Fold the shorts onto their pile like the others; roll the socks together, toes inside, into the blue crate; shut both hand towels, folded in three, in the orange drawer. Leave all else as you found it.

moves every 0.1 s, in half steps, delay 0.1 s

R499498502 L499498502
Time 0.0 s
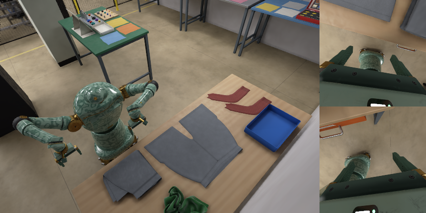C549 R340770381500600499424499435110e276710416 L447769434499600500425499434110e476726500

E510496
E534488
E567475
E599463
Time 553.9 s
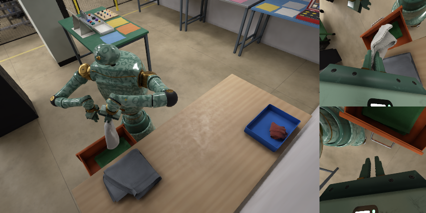C549 R364771461500600500472500404013e297731482 L407715414453588509588548494009e505676418

hold
hold
hold
R498502499498498501500 L496500499498498501500
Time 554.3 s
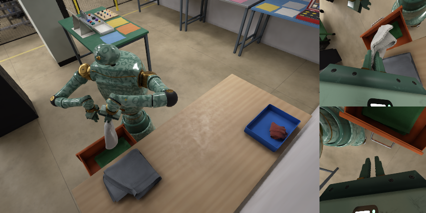C549 R364771461500600500472500404013e297731482 L407715414453588509588548494009e505676418

R493508496498494499500 L489502499498496501500
R488514493497490497500 L482504497498492499500
R485518490495488495503 L478504496498488499500
R482522488493486496500 L473508493496486499500
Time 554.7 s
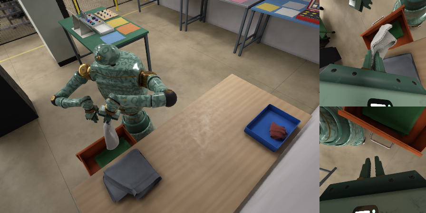C549 R362773460501600499476499403013e296733486 L405715414453588506588548497009e503675417

R480524487493484496505 L471512492496484499500
R480526487491482496500 L469514492496482499500
R480528489490482495500 L469514492498482499500
R481526491490482495500 L469514492498482499500
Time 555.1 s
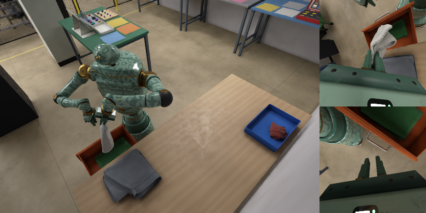C549 R358778457504600493488494401018e294738496 L399718412453588498588547506009e497673416

R483526490491482496504 L468516490496482499500
R485526492493484496500 L470518490496482499500
R486526496492484494500e498512544 L470518490498482499500
R489528497490482495500e499510546 L470518490498482499500
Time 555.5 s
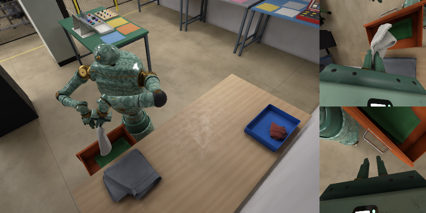C549 R354784455509599488501488401022e293741506 L392722410455589490587546517009e489671414

R491528498490482495504e499506542 L469520492496482499500
R494526500486482496500 L469522492496482501500
R494526502482482495500 L470524490498484501500
R496528501480484495500 L470524490501486502500e462498498
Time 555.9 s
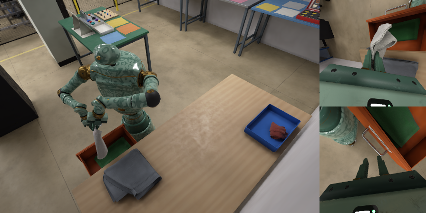C549 R352790454515597482513480403026e293743515 L385727408457589483585546526009e480670413

R496528501477484494500 L468526490501486502500
R496526501476482495500 L469528492501486502500
R494526502476482495504 L469532492501486502500
R494526502476482495500 L468534490501486502500
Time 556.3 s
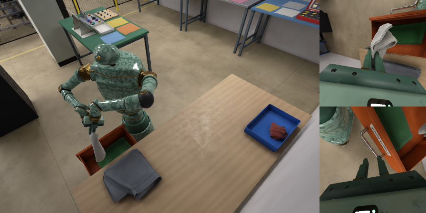C549 R350796454521593469525464410026e292741526 L378733405459589479581546535009e472670413

R497526503476482495500 L468536490501486502500
R497526503477484494500 L470536490501486502500
R497526503477484494500 L470538490501486504500
R497526503476484495500 L470538490501484504500
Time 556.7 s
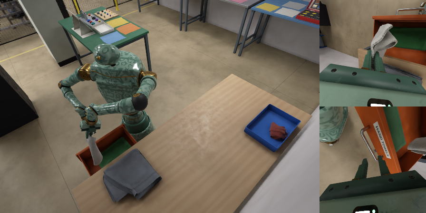C549 R349802454530585457534448422030e290737533 L371741403460588475577547543009e463674412

R497526505476484495503 L471540492501486502500
R498524507479484493500 L471538492501488502500
R497520505482486495500 L475534493501488502500
R499514502486490496500 L484526494501490502500
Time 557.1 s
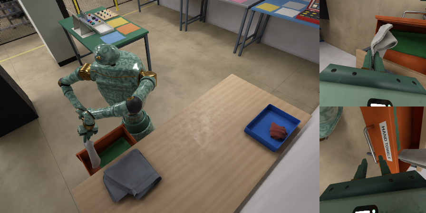C549 R349808455539576448541435436033e290735537 L364750401461588472572548551009e455680412

R501510502491494498500 L489516497
R501504502496496499500 L493508498
L498502501500498500500
hold
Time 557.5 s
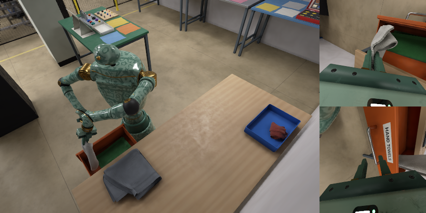C549 R348811456543571444543430444033e290734537 L361754400462588471570548554009e451683413

L502498501500498500500
hold
hold
L500498500501498502500
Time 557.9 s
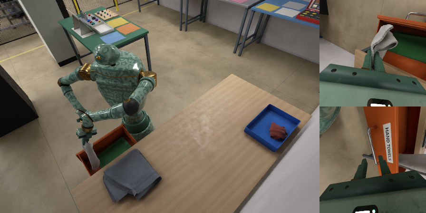C549 R348811456544571444543429444033e290734537 L361754400462588470569548554009e451683413

hold
hold
hold
hold
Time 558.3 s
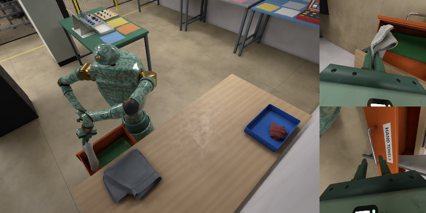C549 R348811456543571445543429444033e290734537 L361754400462588470569548554009e451683413

hold
hold
hold
hold
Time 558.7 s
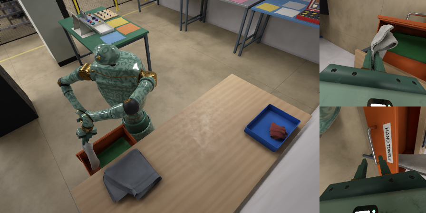C549 R348811456543571445543429444033e290734537 L361754400462588470569548554009e451683413

L501506502
L502516501
L503528503
L505534505
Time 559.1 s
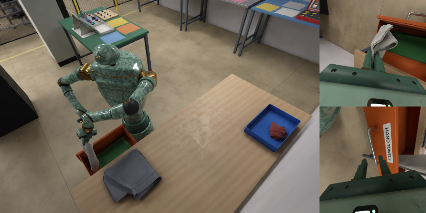C549 R348811456543571445543429444033e290734537 L362756400462588470569548554009e451684412

L511538509e498512499
L514540513e503514497
L520538517499498502500
L527536521497498505500
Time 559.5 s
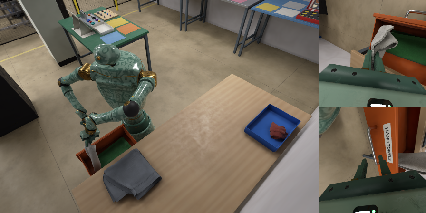C549 R348811456544571445543429444033e290734537 L363764401462587470569548554009e451687412

L532532524497500505500
L533532528497500505500
L532534526
L529534523497498503500
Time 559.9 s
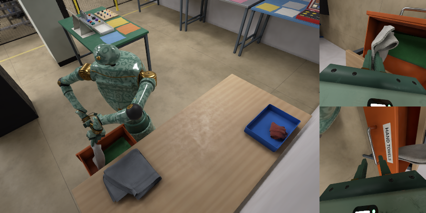C549 R348811456544571445543429444033e289734537 L370772406459586468567552553009e455692410

L527534523
L528534523497500505500
L527536523
L527536521499500504500
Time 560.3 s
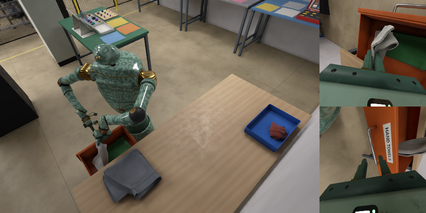C549 R348811456544571445543429444033e289734537 L376779411458584466566554552009e459698409

L524532520497498503500
L521528517497498503500
L516520514
L511514509
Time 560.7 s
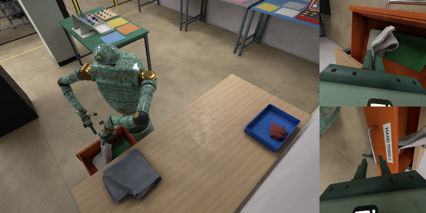C549 R348811456544571445543429444033e289734537 L381787416456583465565556552009e463706409

L505506505
hold
hold
hold
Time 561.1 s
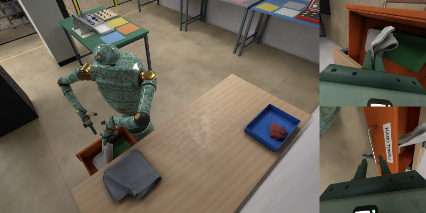C549 R348811456543571445543429444033e289734537 L383789417456583465565556552009e463707409

L502500499499500502500
hold
hold
L500498500
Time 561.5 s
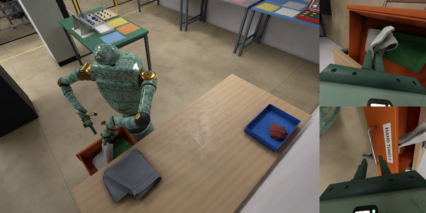C549 R348811456543571445543429444033e290734537 L383789417456582465564557551009e464708409

hold
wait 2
L503504503502500499500
L508510506
L513518511503500497500
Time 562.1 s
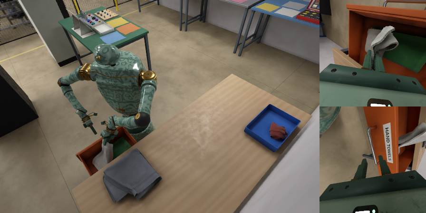C549 R348811456544571445543429444033e290734537 L383789417456583465565556551009e464708409

L518524513503500495500
L521528517505498495500e497510503
L522532519507498494500
L524534520506500492500
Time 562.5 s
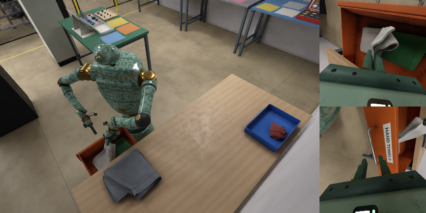C549 R348811456543571445543430444033e290734537 L387794419459585467566553553009e464710409

L524536520506500492500
L524536518508500491500
L524536520507500490500
L527536521511498487500
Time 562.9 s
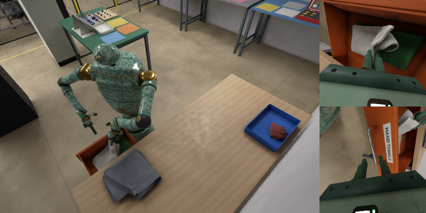C549 R348811456543571444543429444033e290734537 L392802423464589471570546555009e465714410

L527536521512498484500e499516502
L527536521514500484500e504522505
L527536521515500481500e499518504
L524536518515500481500e498522507
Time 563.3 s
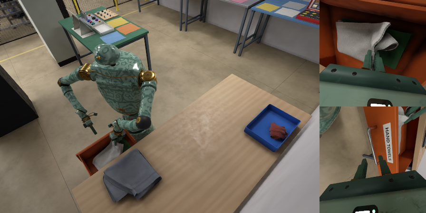C549 R348811456543571445543430444033e290734537 L397810428473594479573534559009e464718411

L522538519515500481500e498528509
L520534517513502482500e492522509
L516530514512502484500e483514507
L513524511511500487500
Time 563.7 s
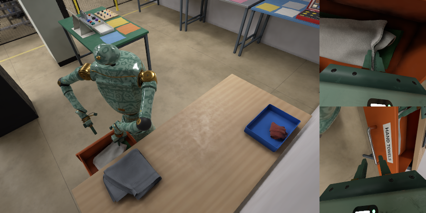C549 R348811456543571445543430444033e290734537 L402818431486598489577517561008e464723412

L508516506507500490500
L503508503505500495500
hold
hold
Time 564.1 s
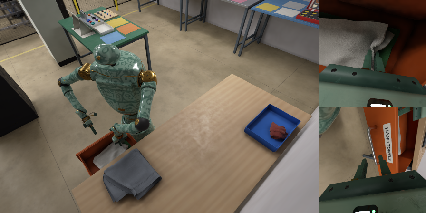C549 R348811456543571444543429444033e290734537 L404822433493600495578508562008e461724413

L502500499501500498506
L502500499503500497510
L500500500503500495508
L500500500505500495506
